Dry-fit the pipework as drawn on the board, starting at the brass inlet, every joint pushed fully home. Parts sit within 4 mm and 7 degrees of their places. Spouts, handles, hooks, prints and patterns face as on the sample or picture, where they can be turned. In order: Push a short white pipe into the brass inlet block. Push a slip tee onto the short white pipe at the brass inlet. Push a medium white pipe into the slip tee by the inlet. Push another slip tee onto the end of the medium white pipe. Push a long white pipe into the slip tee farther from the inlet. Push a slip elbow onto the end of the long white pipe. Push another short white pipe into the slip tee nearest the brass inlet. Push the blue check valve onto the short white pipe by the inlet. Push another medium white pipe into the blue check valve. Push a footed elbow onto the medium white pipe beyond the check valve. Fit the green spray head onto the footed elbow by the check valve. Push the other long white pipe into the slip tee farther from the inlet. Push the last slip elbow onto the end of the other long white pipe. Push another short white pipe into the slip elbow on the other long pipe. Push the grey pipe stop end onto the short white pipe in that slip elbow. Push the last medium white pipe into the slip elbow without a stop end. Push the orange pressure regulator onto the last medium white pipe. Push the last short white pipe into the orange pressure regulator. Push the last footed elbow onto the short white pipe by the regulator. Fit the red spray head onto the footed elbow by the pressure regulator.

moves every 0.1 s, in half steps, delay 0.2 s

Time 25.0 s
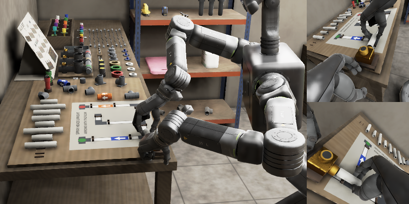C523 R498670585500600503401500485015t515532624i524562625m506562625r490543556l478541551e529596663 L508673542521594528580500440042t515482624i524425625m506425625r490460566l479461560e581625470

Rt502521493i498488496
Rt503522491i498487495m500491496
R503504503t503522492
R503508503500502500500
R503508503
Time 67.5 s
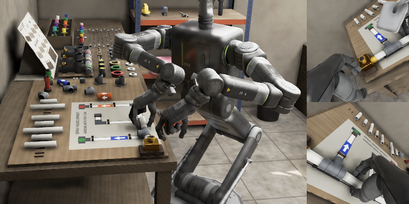C523 R495672604500600506401500489031t515523625i524569625m506569625r490543557l478541552e473615668 L519660556499600507598500518044t515483624i523423626m507424625r490460566l479461560e614632582

Rm500501500r500498504l501500502
Rl501500502
Rr500500502
Rr500500502
R500492504r500500502 L497500501
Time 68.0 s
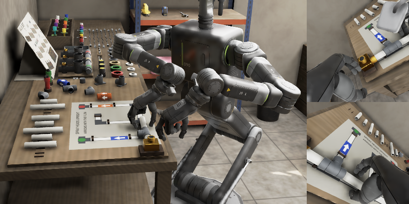C523 R495672604500600506401500489042t515518625i524575625m506575625r490540564l479540558e473615668 L519660556499600507598500518044t515483624i523423626m507424625r490460566l479461560e614632582

R500484506 L493504497
R501468513496498500500 L485514488496502499500
R505460527492498499500 L479524482494502498500
R508464552484498498500l500499501e460474532 L470532476493502497500
R513478575476496495500e449462545 L469538474492504499500
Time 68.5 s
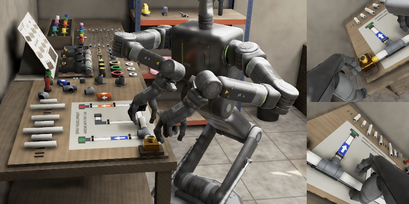C523 R495668606499600504401500489042t515518625i524575625m506575625r490540566l479540559e472613668 L517662554499600506599500517044t515483624i523423626m507424625r490460566l479461560e612633582

R514494588472496496500e449454551 L475540480492504499500
R514508588474496495500e460466545 L487540489
R512524566482498496500e472494528 L495528496
R508536541490498498500e482516513 L500518500
R504534518e493520502
